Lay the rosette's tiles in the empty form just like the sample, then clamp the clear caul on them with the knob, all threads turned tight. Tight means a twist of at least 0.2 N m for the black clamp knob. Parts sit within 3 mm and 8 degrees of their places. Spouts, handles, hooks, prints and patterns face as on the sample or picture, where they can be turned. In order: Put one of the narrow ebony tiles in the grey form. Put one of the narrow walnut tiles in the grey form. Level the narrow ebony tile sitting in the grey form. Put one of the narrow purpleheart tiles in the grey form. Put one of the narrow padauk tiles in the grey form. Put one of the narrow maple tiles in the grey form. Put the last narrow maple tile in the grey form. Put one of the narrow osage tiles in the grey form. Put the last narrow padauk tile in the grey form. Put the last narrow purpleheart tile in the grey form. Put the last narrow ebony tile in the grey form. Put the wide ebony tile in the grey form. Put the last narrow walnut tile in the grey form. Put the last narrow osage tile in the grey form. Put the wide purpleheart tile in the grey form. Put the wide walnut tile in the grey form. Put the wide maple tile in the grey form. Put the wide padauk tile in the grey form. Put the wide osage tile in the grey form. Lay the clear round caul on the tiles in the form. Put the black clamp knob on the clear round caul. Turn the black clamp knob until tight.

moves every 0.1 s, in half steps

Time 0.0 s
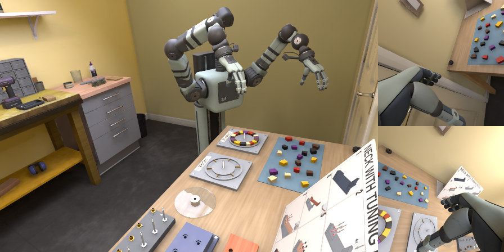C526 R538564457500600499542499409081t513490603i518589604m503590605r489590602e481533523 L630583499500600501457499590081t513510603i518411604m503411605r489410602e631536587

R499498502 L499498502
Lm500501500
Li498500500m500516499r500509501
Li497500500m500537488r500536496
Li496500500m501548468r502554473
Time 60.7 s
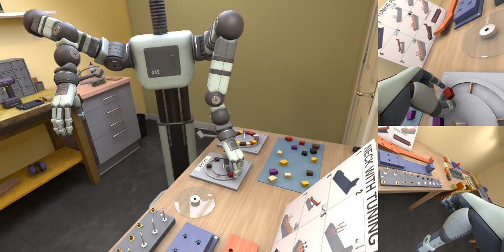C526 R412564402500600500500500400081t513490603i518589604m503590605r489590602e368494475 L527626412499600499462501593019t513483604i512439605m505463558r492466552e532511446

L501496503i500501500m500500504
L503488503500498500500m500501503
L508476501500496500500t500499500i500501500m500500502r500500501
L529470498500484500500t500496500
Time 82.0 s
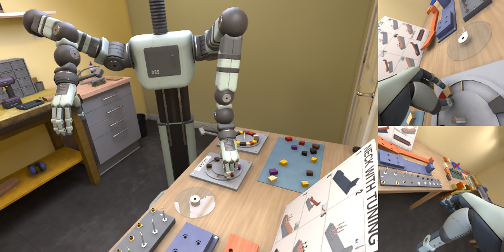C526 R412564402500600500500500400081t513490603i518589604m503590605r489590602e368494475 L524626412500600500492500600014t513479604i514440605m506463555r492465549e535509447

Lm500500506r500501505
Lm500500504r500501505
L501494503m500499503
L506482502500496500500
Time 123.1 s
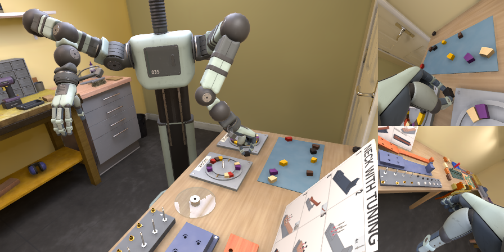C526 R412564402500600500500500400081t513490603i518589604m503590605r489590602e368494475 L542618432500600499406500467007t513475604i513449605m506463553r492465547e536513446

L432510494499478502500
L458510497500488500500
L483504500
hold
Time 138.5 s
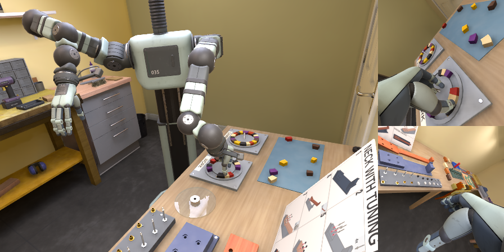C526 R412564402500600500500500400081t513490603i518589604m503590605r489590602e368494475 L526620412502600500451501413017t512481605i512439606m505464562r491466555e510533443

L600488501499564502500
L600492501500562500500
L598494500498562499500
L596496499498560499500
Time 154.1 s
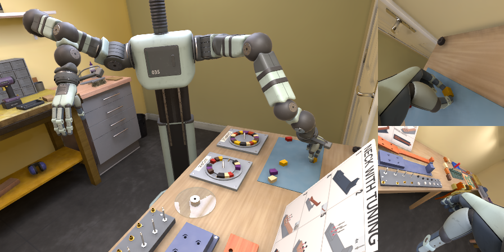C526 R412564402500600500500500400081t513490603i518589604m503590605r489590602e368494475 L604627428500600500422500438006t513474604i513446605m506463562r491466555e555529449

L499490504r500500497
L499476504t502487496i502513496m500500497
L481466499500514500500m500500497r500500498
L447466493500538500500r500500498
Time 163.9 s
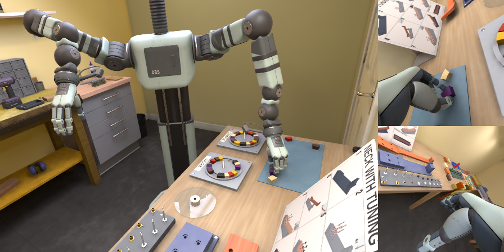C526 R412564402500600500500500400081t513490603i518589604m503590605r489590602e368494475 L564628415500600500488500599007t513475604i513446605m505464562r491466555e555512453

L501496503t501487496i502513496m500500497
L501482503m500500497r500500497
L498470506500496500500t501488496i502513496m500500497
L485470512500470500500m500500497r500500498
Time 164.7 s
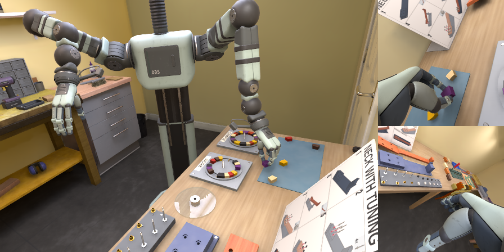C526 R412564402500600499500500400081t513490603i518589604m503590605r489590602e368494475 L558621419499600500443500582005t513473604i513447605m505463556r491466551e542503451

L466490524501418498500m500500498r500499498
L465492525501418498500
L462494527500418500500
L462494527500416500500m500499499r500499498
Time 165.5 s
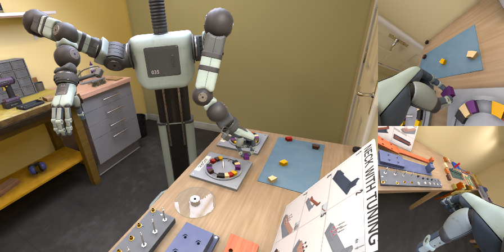C526 R412564402500600500500500400081t513490603i518589604m503590605r489590602e368494475 L542618429501600499403500476006t513473604i513447605m505462553r491465547e524509446

L462498527499418502500
L462500529499420502500
L462502529500420500500
L462506527502420501500
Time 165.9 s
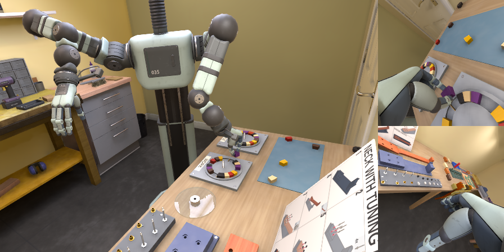C526 R412564402500600500500500400081t513490603i518589604m503590605r489590602e368494475 L533618434501600498433500425006t513473604i513447605m505462553r491465547e528513445

L463508525500424500500
L470508523500444500500t502488496r500499500
L479508518500468500500
L488506510499486502500
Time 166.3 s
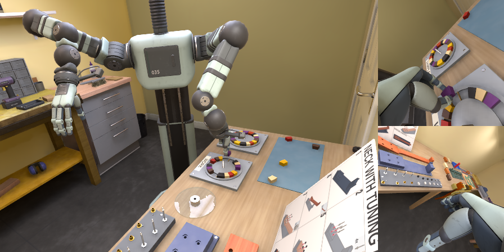C526 R412564402500600500500500400081t513490603i518589604m503590605r489590602e368494475 L526620438502600499469500405006t513473604i513447605m505462553r491464547e535518444

hold
hold
hold
hold
L501500503500500500500
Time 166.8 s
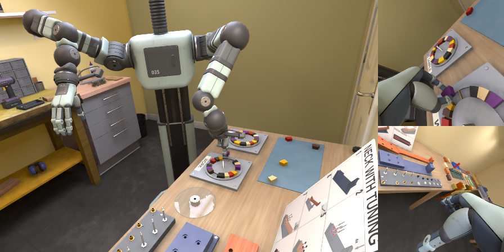C526 R412564402500600500500500400081t513490603i518589604m503590605r489590602e368494475 L526620439501600499471500404006t513473604i513447605m505462553r491464547e535519444

L501504503504500500500
L502512501511502498500
L501516498517502495500
L500516496517502495500
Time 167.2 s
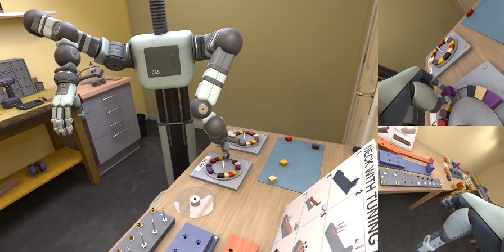C526 R412564402500600500500500400081t513490603i518589604m503590605r489590602e368494475 L526623438504600508471509405006t513473604i513447605m505462553r491464547e530522443

L498512495512500496500
L498506495
L500502496
L501502496
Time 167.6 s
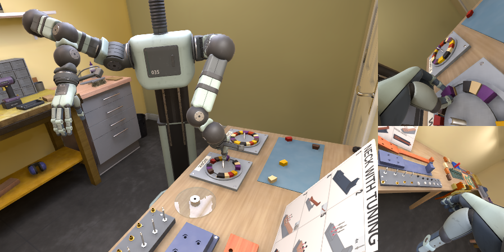C526 R412564402500600500500500400081t513490603i518589604m503590605r489590602e368494475 L525625437505599512471513405006t513473604i513447605m505462553r491464547e524527442

L503502499495500502500
L502504505488500504500
L504504508483500506500
L504502508485500505500
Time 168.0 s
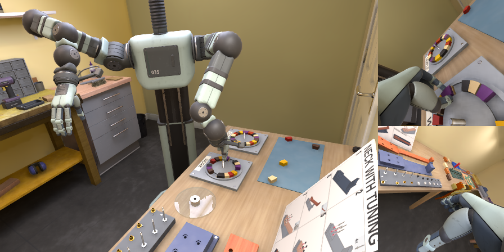C526 R412564402500600500500500400081t513490603i518589604m503590605r489590602e368494475 L525626437502600503470504405006t513473604i513447605m505462553r491464547e530525443

L502500505490500503500
hold
L501500503497500501500
hold
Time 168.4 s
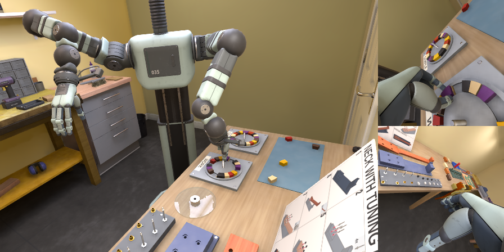C526 R412564402500600500500500400081t513490603i518589604m503590605r489590602e368494475 L525626437501600500470500404006t513473604i513447605m505462553r491464547e533523443

hold
Lt501493498i501507498
Lt500499500i500501500
Lt500501500i500499500
hold
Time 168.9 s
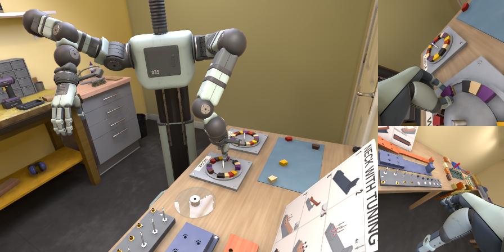C526 R412564402500600500500500400081t513490603i518589604m503590605r489590602e368494475 L525626437501600500470500404008t513475604i513446605m505462553r491464547e533523443

Lt500501500i500499500
Li500499500
Lt500504500i500496500
Li500495500
Li500495500
Li500498500m500500501r500500501
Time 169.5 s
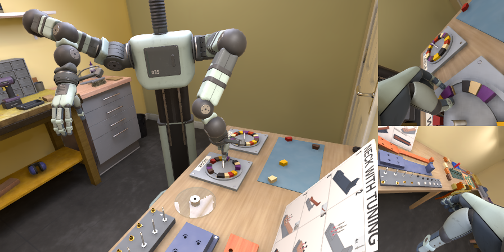C526 R412564402500600500500500400081t513490603i518589604m503590605r489590602e368494475 L525626437501600500470500405014t513478604i513442605m505462553r491464547e533523443

Lt500502500i500501500
L499496502i500501500
L504490501
L508478503m500501503r500501502
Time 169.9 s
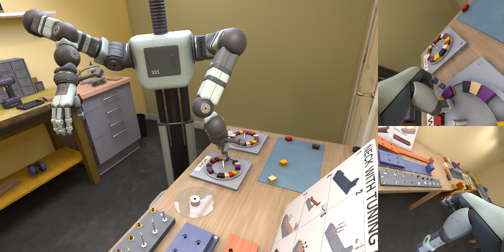C526 R412564402500600500500500400081t513490603i518589604m503590605r489590602e368494475 L526624437501600500470500405015t513480604i513442605m505462554r491464548e533523443

L530474507500502500500i500499500m500501505r500501504
L562476510500506500500m500501506r500501504
L591482514500510500500i499499500m500500505r500501504
L601486516500510500500r500501504
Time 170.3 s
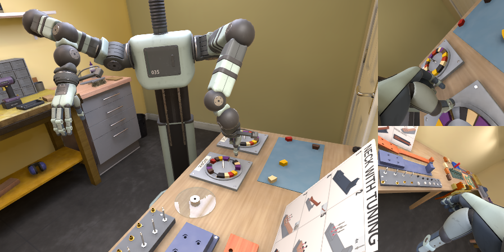C526 R412564402500600500500500400081t513490603i518589604m503590605r489590602e368494475 L540620439501600500466500406015t513480604i513441605m505464560r491465553e540517446

L605492517500510500500m500500502r500501503
L603494516500510500500
L603496515500510500500m500500501
L603496515500510500500
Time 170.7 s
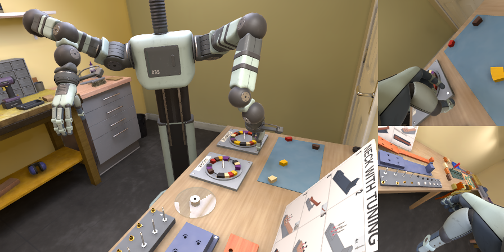C526 R412564402500600500500500400081t513490603i518589604m503590605r489590602e368494475 L562619442500600500459500409015t513480604i513441605m505464562r491466555e550514450

L603498516498510499500
L603498516498510499500
L603500515500510500500
L603502515500508500500
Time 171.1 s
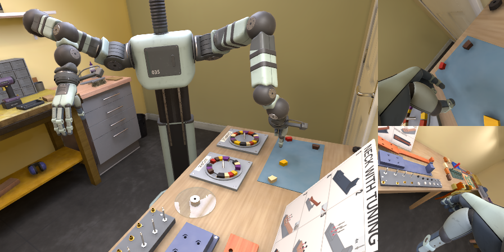C526 R412564402500600499500499400081t513490603i518589604m503590605r489590602e368494475 L584619445500600500452500412015t513480604i513441605m505464562r491466555e558514454

L601504516500508500500
L601504516499510497500
L601506516499510497500
L599508515500508500500
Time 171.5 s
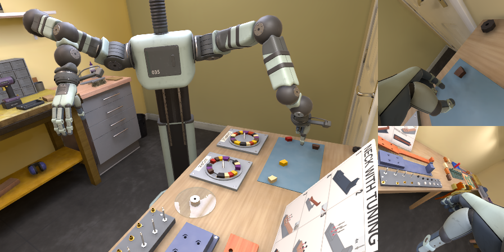C526 R412564402500600500500500400081t513490603i518589604m503590605r489590602e368494475 L603620448500600500447500415015t513480604i513441605m505464562r491466555e564517457

L584510514500506500500
L560510509
L534506506498502499500
L511502504
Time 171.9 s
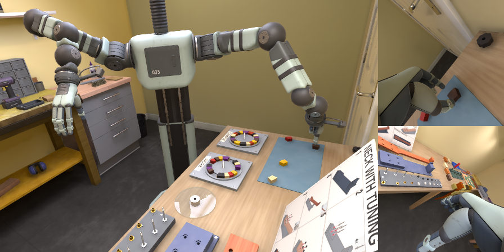C526 R412564402500600500500500400081t513490603i518589604m503590605r489590602e368494475 L617622450500600500445500417015t513480604i513441605m505464562r491466555e568522459

hold
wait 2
L499498502
hold
L499504502
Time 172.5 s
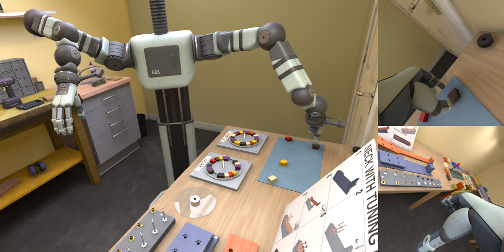C526 R412564402500600500500500400081t513490603i518589604m503590605r489590602e368494475 L617622450500600500445500417015t513480604i513441605m505464562r491466555e568522459

L499512502500502500500
L499520502
L499522502
L499516502
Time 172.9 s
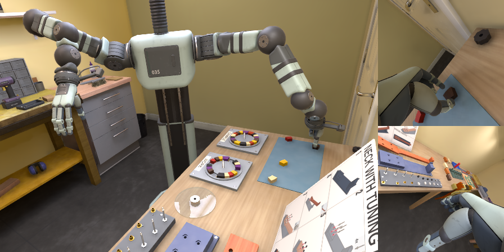C526 R412564402500600500500500400081t513490603i518589604m503590605r489590602e368494475 L617626450500600500444500417015t513480604i513441605m505464562r491466555e568526458

L499508502
L497504503
L497500503
hold
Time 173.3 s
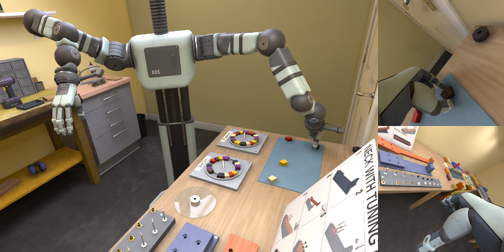C526 R412564402500600500500500400081t513490603i518589604m503590605r489590602e368494475 L617628450500600500444500417015t513480604i513441605m505464562r491466555e568527458

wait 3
Lt499496500i500504500
hold
Li500504500
Lt500497500i500504500
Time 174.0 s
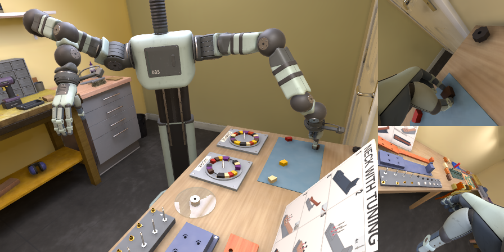C526 R412564402500600500500500400081t513490603i518589604m503590605r489590602e368494475 L617628450500600500444500417010t512477604i513444605m505464562r491466555e568527458

Lt500497500i500504500
Li500504500
Lt500501500i500501500
Lt501496499i501505499
Lt501491498i502510497m500500498r500500498
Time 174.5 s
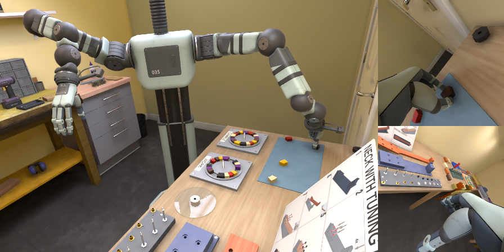C526 R412564402500600500500500400081t513490603i518589604m503590605r489590602e368494475 L617628450500600500444500417008t512476604i513447605m505464562r491466555e568527458

Lt501486496i502513495m500500497
L499484502t501487496r500500498
L496470500500502500500t502486496i502513496m500500497r500500498
L466464489500520500500i502512496m500500497r500500498
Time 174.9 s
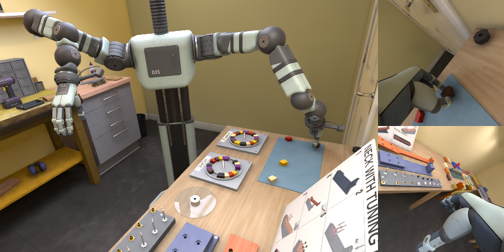C526 R412564402500600500500500400081t513490603i518589604m503590605r489590602e368494475 L617625450500600500444500417006t512474604i513448605m506463559r491466553e568524458

L432470477500540500500r500500498
L409476469501552498500t501487496m500500497r500500498
L404482467501554498500
L404486465500554500500i502513496m500500498r500500498
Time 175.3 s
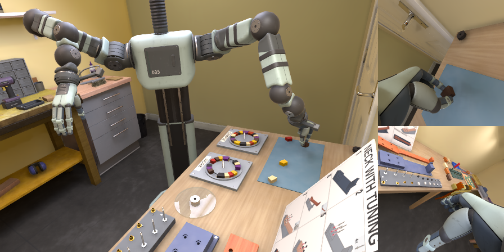C526 R412564402500600500500500400081t513490603i518589604m503590605r489590602e368494475 L600620444500600500419501441006t513474604i513448605m506463556r491466550e561513456

L406490465499552502500m500500498r500499498
L405492467499552502500
L405494467498552499500
L405494467498550499500m500499499r500499498
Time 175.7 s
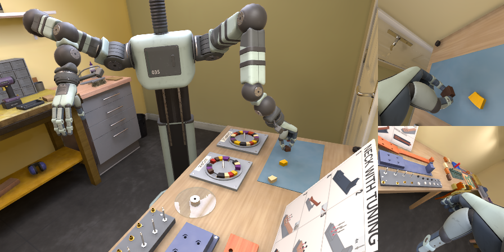C526 R412564402500600500500500400081t513490603i518589604m503590605r489590602e368494475 L580618436500600500403500477006t513474604i513448605m506463554r491465548e549507452

L406496465500548500500
L406496465499548502500
L406498465499550502500
L408500466500550500500
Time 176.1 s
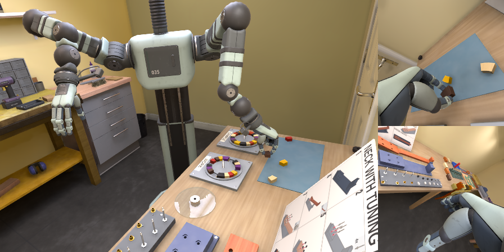C526 R412564402500600500500500400081t513490603i518589604m503590605r489590602e368494475 L560618427499600500401499513006t513474604i513448605m506462553r491464547e535505449

L408504466500548500500
L408506466499546502500
L414508468499542502500
L432508477500530500500
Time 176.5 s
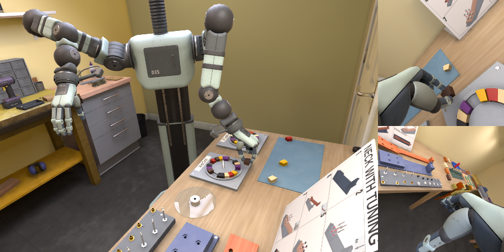C526 R412564402500600500500500400081t513490603i518589604m503590605r489590602e368494475 L540619420499600500411499545006t513474604i513448605m506462553r491464547e523506447

L456508486500514500500
L479506492
L496502499
hold
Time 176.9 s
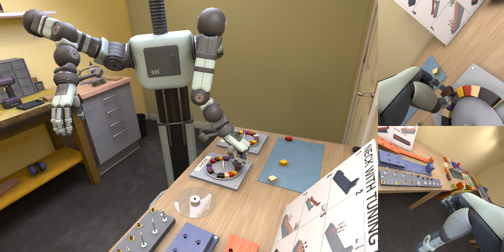C526 R412564402500600500500500400081t513490603i518589604m503590605r489590602e368494475 L534620417499600500414499551006t513474604i513448605m506462553r491464547e519508447

hold
hold
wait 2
L504498501
hold
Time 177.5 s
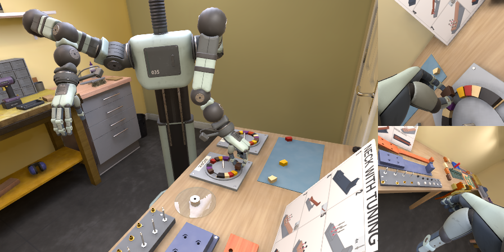C526 R412564402500600500500500400081t513490603i518589604m503590605r489590602e368494475 L534620417499600500414499551006t513474604i513448605m506462553r491464547e519507447

hold
hold
L501510503495502492500
L500518504490502486500
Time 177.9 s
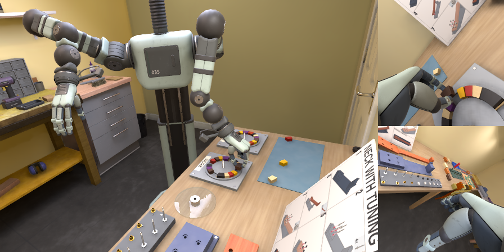C526 R412564402500600499500499400081t513490603i518589604m503590605r489590602e368494475 L535621417501600499414502551006t513474604i513448605m506462553r491464547e517509446

L496520505490500486500
L496514505492500488500
L493510506494500493500
L493504506
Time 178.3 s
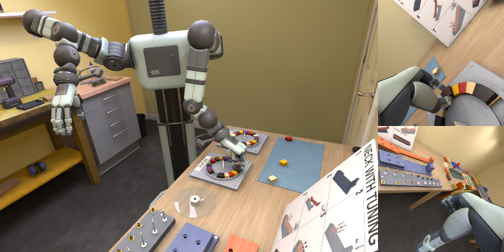C526 R412564402500600500500500400081t513490603i518589604m503590605r489590602e368494475 L534624418510599493415512551006t513474604i513448605m506462553r491464547e510515445

L495502507
L497502508
L500502504505500508500
L504504500509500516500
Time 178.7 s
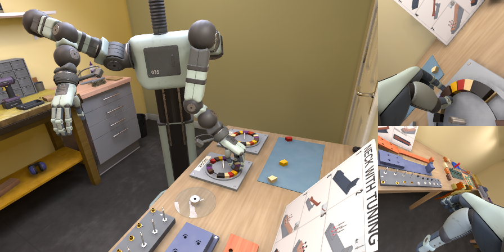C526 R412564402500600500500500400081t513490603i518589604m503590605r489590602e368494475 L533625418506600495414508551006t513474604i513448605m506462553r491464547e511515445

L505504498509500516500
L504502500507500511500
hold
L502502501
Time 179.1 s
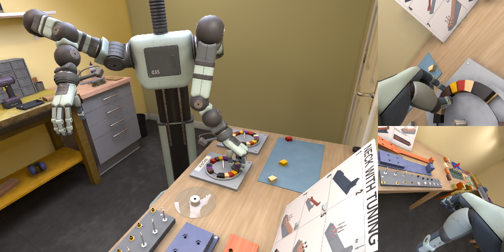C526 R412564402500600499500499400081t513490603i518589604m503590605r489590602e368494475 L533625418500600499414500551006t512474604i513448605m506462553r491464547e517512445

hold
hold
Lt502490497i502510497
Lt501497499i501503499
Lt500501500i500499500
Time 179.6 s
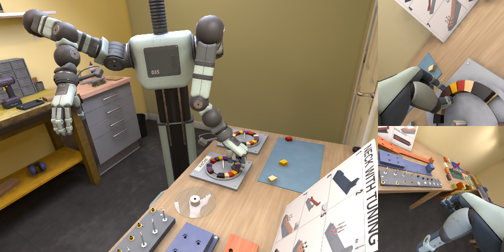C526 R412564402500600499500499400081t513490603i518589604m503590605r489590602e368494475 L533625418500600499414500551007t513475604i513448605m506462553r491464547e517513445

hold
hold
Lt499500500i500498500
Lt500502500i500496500
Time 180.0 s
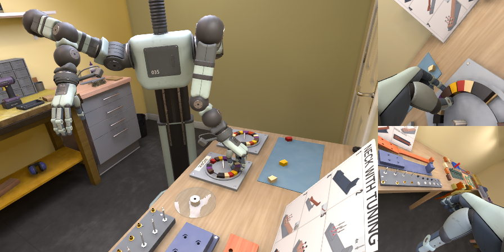C526 R412564402500600500500500400081t513490603i518589604m503590605r489590602e368494475 L533625418500600499414500551009t512476604i513447605m506462553r491464547e517513445

Lt500505500i500492500m500500502r500501502
Lt500507500i499491500m500501506r500502505
Lt500507500i499495500m500502506r500502506
Lt501507500i500499500m500501506r500501505
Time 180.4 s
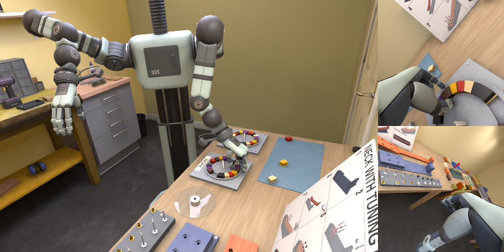C526 R412564402500600500500500400081t513490603i518589604m503590605r489590602e368494475 L533626418500600499414500551016t512480604i512439605m506464558r492466551e517513445

L501498503t500505500m499500504r500500504
L503494503i500501500r500500503
L504484501t500501500i500501500
L509474499500504500500t500497500m500500501
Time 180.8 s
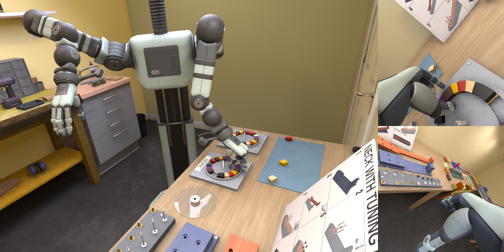C526 R412564402500600500500500400081t513490603i518589604m503590605r489590602e368494475 L534624418500600499414500551021t513485604i513440605m505464561r492466555e517511445

L532468488500520500500
L560472475500538500500
L576482468500546500500t500498500
L583492465500546500500
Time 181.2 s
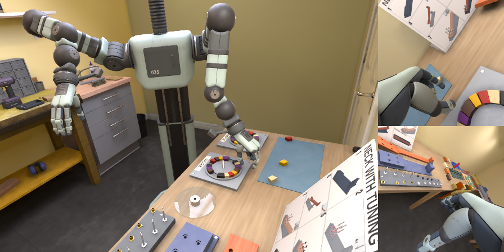C526 R412564402500600499500499400081t513490603i518589604m503590605r489590602e368494475 L544619414500600500428500569017t513482604i513440605m505464562r492466555e528505448

L581502464500546500500
L574510467500542500500
L553514479498530499500
L532514488499516497500
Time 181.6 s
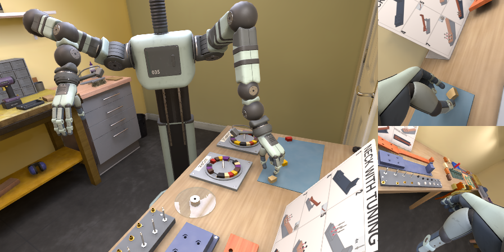C526 R412564402500600500500500400081t513490603i518589604m503590605r489590602e368494475 L559621407500600500450500587017t513481604i513440605m505464562r492466555e543506450

L515508495
L504502500500502500500
hold
hold
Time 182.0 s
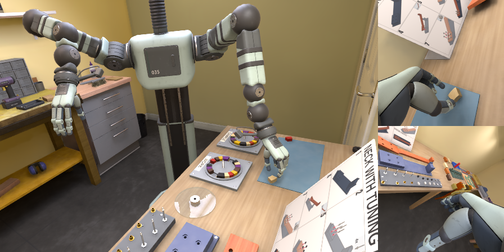C526 R412564402500600500500500400081t513490603i518589604m503590605r489590602e368494475 L561622406500600500453500588017t513481604i513440605m505464562r492466555e545507450

L499498502
hold
L497498501
hold
L497498501
